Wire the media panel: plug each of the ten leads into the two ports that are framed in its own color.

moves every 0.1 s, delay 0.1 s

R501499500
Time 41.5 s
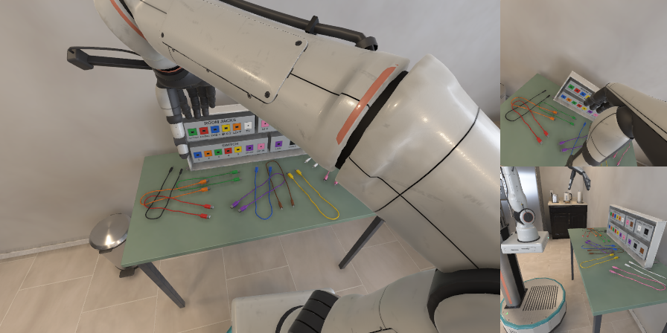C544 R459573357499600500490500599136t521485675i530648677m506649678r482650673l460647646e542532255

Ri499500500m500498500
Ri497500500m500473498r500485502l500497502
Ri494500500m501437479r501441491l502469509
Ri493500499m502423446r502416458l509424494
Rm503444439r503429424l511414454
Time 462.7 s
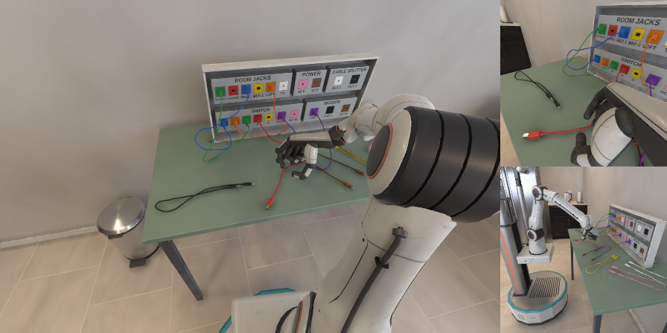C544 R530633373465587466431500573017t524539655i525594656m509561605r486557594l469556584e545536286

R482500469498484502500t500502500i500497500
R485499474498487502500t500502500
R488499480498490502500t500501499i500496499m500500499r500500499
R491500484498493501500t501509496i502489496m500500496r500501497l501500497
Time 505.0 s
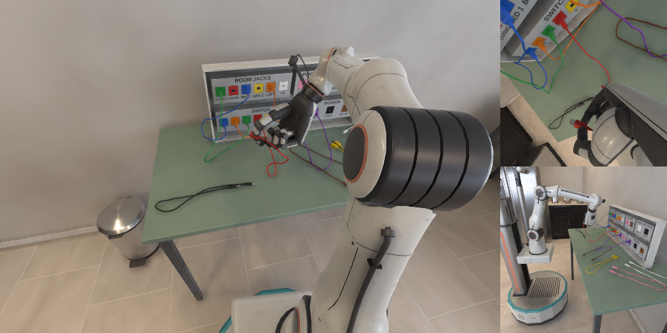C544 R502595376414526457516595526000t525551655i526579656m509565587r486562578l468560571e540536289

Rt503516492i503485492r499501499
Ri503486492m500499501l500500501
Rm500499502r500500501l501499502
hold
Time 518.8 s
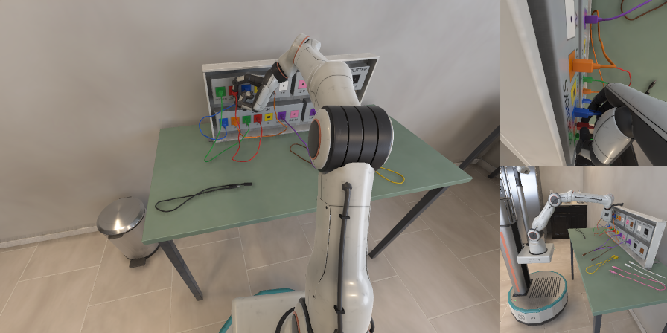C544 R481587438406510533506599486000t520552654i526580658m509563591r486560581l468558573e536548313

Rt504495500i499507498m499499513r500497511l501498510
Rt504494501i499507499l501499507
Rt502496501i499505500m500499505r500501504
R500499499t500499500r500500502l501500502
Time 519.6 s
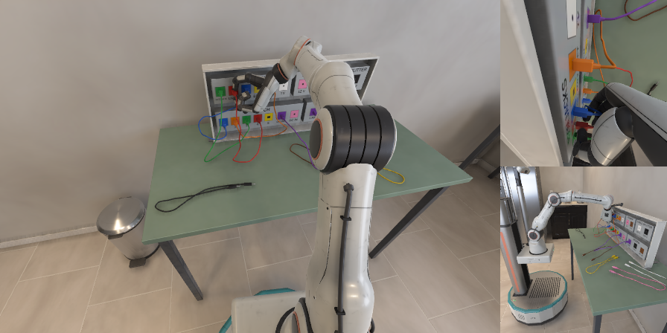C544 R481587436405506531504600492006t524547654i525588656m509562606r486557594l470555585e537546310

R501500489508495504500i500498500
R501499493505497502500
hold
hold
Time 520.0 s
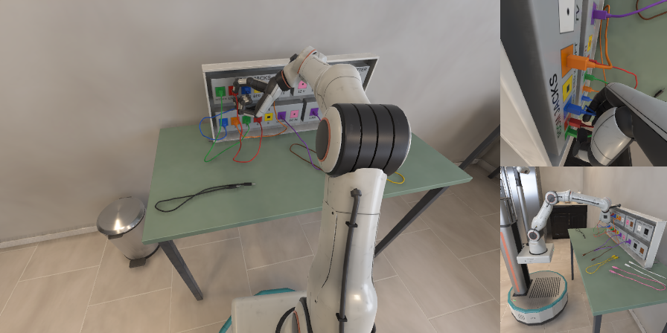C544 R481587433404500526500600500006t524547654i525587656m509561605r486557594l470555585e538545307

Rt500502500i500497500
Rt500504500i501495500
hold
Rt500503500i501495500
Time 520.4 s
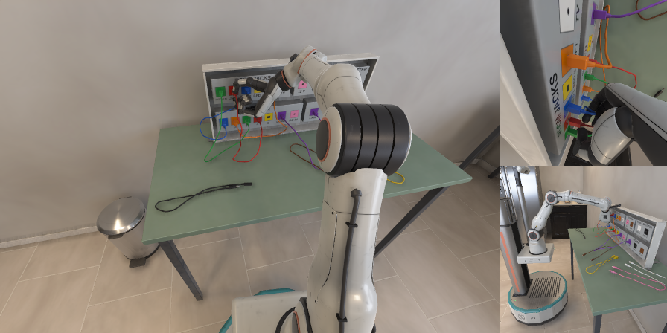C544 R481587433404500526501600500001t524551654i526583657m509561605r486557594l470555585e538545307

Rt500503500i500495500
Ri500495500
Rt500503500i500495500
Rt500503500i500500499
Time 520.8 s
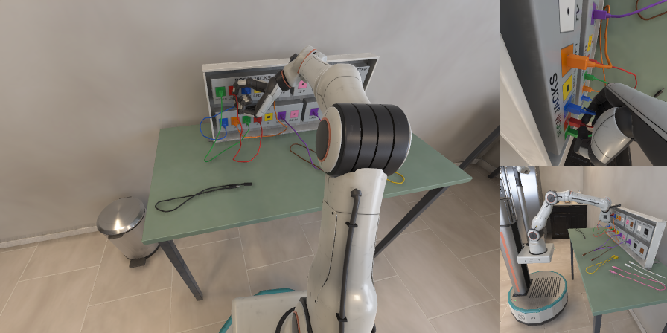C544 R481587433404501526501600500000t524553655i526579657m509561605r486557594l470555585e538545307

Rt501504498i501495497m500501500l500500499
Rt502515492i503483491m500500496r500501496l500501497
Rt504525484i506473483r500500496l501500496
Rt505530481i507470479m500500495r500500496l501501496
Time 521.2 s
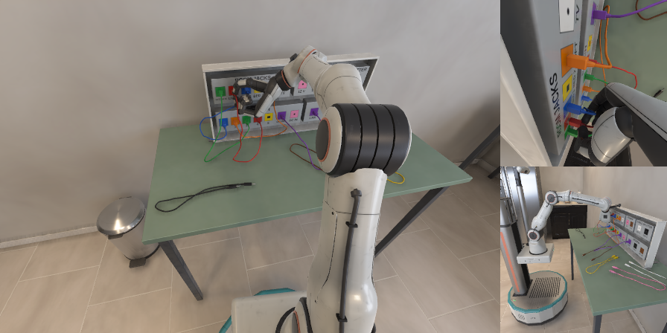C544 R481587432404501526501600500000t524554655i526579657m509562602r486557591l470556582e538545307

Rt505529482i507471480m500500495r500500496l501501496
Rt504525485i506475483r500500496
R500499500t503521488i505478487m500500496r500501496l501501497
R500499502t503522487i505477486m500500496r500501496l500501497
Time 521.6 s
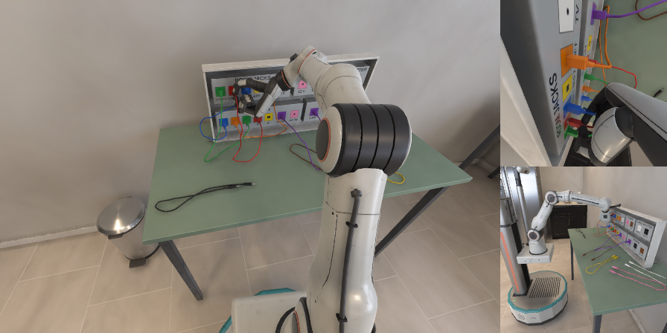C544 R481587433404501526501600500000t524554655i526579658m509562597r486557586l470557578e538545307

R500499505t504526485i506474483m500500496r500501496l500501497
R500499507t505529482i507471480m500500496r500501496l500501497
R500498508t506532480i507468477m500500496r499501496l500501497
R499497507t507535477i508466474m500501497r499501497l500501497
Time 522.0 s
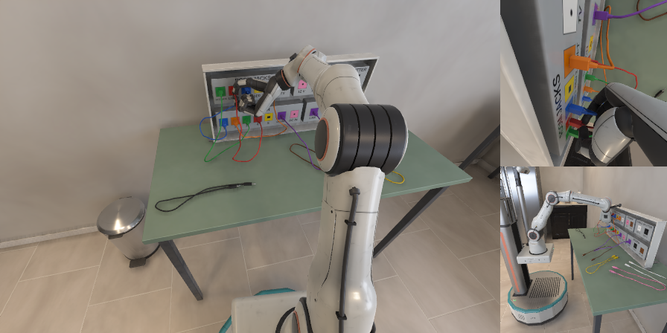C544 R481587434403501526501600500000t523554655i526579658m509562592r486559581l469559574e538546309

R499496506m500502498r499502498
R500498507m500502498
R501501507i509464473r500502499
R500503508
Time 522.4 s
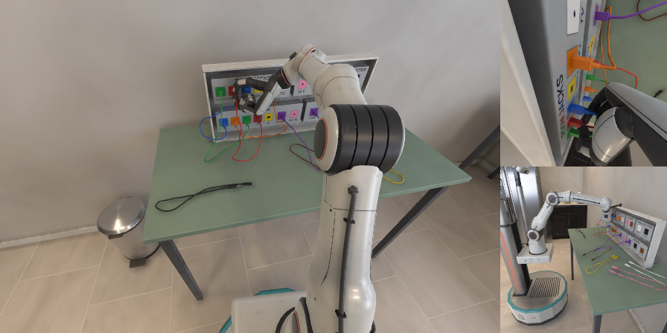C544 R481586435404501526501600499000t522555655i525581658m509564589r486560579l469559572e538546310

R498505508
R497503508
R496501507
R497498508
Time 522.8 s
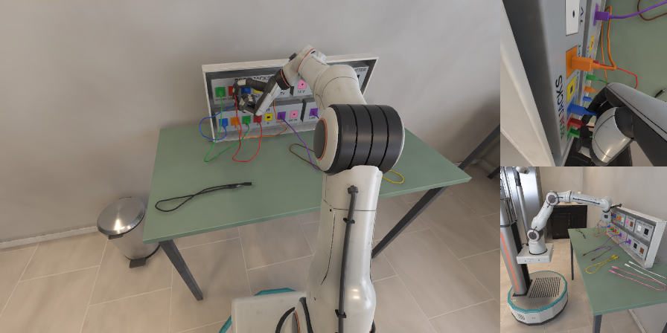C544 R481587435404501527500600499000t522555655i525581658m509564589r486561579l469559572e537546311

R498497508
R499499508
R499501508
hold
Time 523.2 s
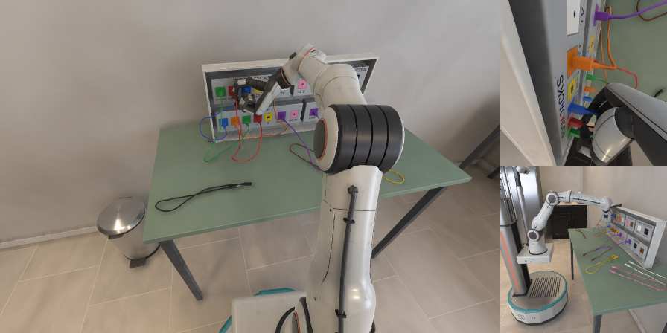C544 R481586435404501527501600499000t521556655i525581658m509564589r486561579l469559572e537546311

hold
R500501503
R501500498i508464474
Rt506524484i506472481m500499504r500499502l501499502
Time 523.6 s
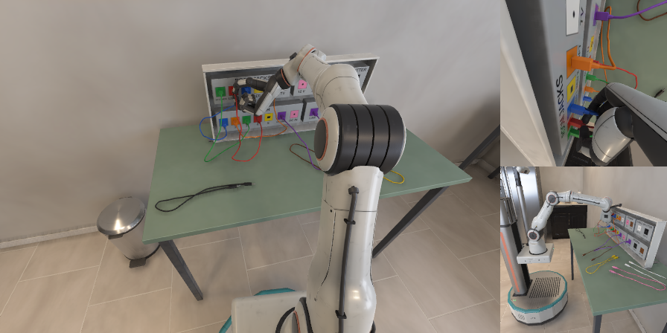C544 R482586434404501527501600500000t522556655i525581658m509564589r486561579l469559572e538546309

R501499498t504506494i502491492m500497510r500497509l501497508
Rt503492500i500505498m499500511l501498508
Rt502490500i499507498m499499512l501498509
Rt502489501i499508500r500500503
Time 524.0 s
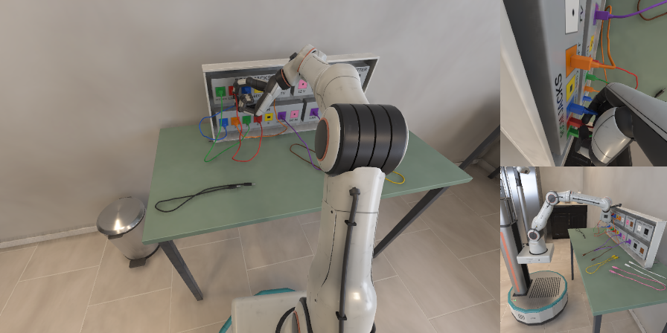C544 R481586434404501526501600500000t524553654i526582656m509562599r486558588l470557579e538545308

R501500499t500495500i499506500r500500503l500499504
Rt500499500r500500503
R501500498t499499500i499504500r500500503
R509499493t500498500i499505500r500500503
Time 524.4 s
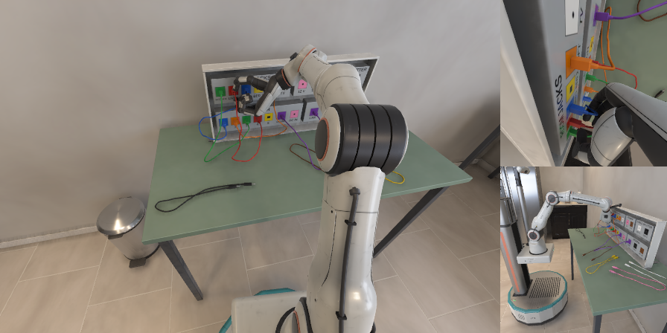C544 R482586434404501526501600500010t524545655i525590656m508561605r486558592l469556584e538545308

R518498485t500498500r500499502
R522495472i500500501
R521493461i500497500
R519492453500499499500
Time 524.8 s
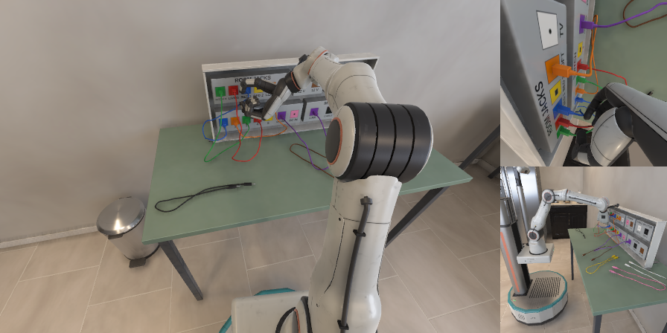C544 R490585423404500527500600500013t524543655i524593657m508561605r486557594l469556584e540540298

R518492452500499497500
R517495462502499491500m500501501
R515500476503499485500
R513503486504499481500
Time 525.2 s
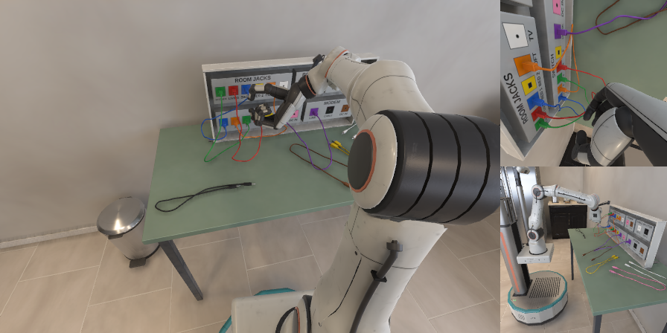C544 R497584408404508527509600503013t524543655i524592657m509561605r486557594l469556584e539535284

R512504490504499480500
R512504492504500481500
R512504493504500481500
R512504493504500481500
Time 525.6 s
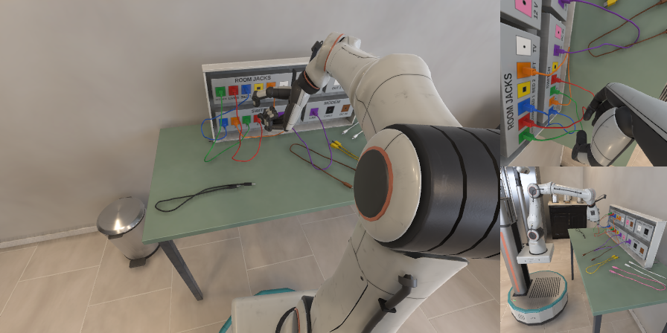C544 R504587404411535529539592510013t524543655i524592657m509562605r486557594l469556584e537533274

R512504493504501481500
R511504492504501481500
R511505492504500481500
R511505492504500481500
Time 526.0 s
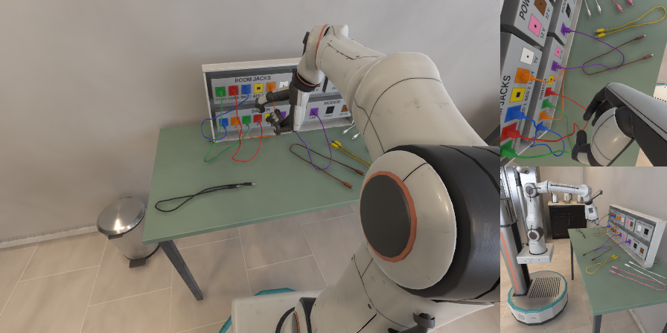C544 R510591401424556532563576515013t524543655i524592657m509562605r486557594l469556584e536532267

R510505492504501481500
R510505492505501481500
R510506492505500481500
R510506492504500481500
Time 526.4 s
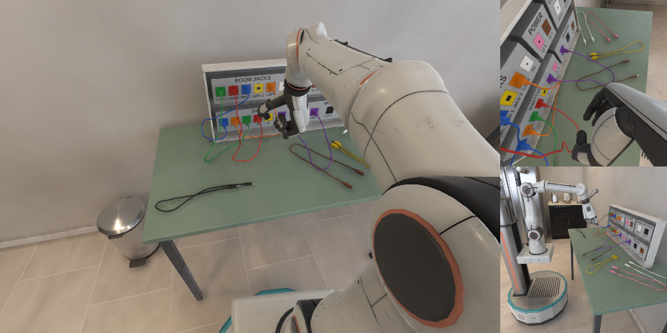C544 R515594398440571537580557519013t524543655i524592657m509562605r486557594l469556584e536532261

R510506492504501481500
R510507492504501481500
R510507492504500482500
R509507493504500483500
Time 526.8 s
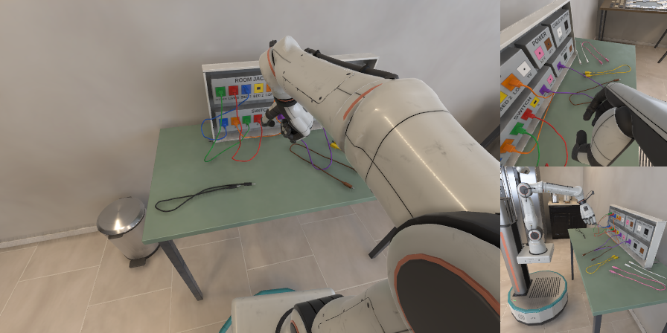C544 R521598395464583543593529522013t524543655i524592657m509562605r486557594l469556584e537532255

R508507493504501484500
R507505494504501486500
R506505496503500488500
R505504496502500491500
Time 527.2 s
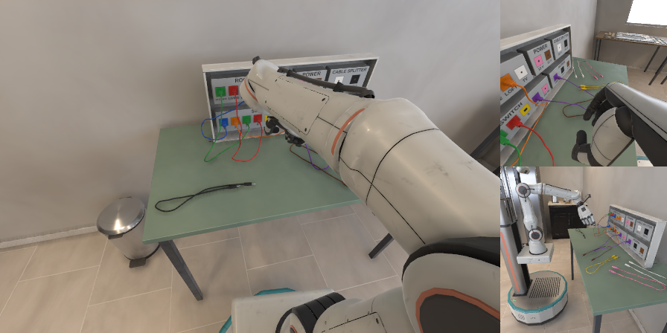C544 R525601393483586548597507523013t524543655i524592657m509562605r486557594l469556584e538532253

R504503497502500493500
R503502498501500496500
hold
hold
